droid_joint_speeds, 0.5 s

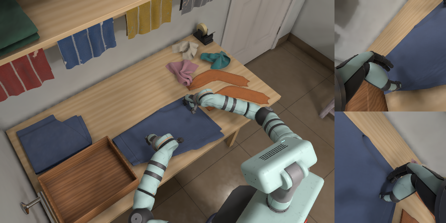R joints 46 50 -26 87 58 -85 68, 625 -334 818, 0 0 -100, 97 -24 0, 36, tips 13 15 104, 18 63 105, 4 64 105. L joints 81 32 -58 94 74 -100 93, 577 -2 912, 0 0 -100, -98 19 0, 40, tips 12 -13 105, 18 -66 105, 3 -66 105. Torso joints 195. Base. Camera 178 421 2052, 35 -44 -83, -77 -63 2

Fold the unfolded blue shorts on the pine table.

[-0.01, -0.01, -0.01, -0.02, -0.02, 0.02, -0.01, 0.55, 0.000, 0.000, 0.002, -0.002, -0.001, 0.000, -0.002, 0.000, 0.000, 0.00, 0.00, 0.00, -0.01, 0.00, 0.00, 0.00, 0.50, 0.000, 0.000, 0.000, 0.000, 0.000, 0.000, 0.000, 0.000, 0.000, 0.000, 0.000, 0.000, 0.000]
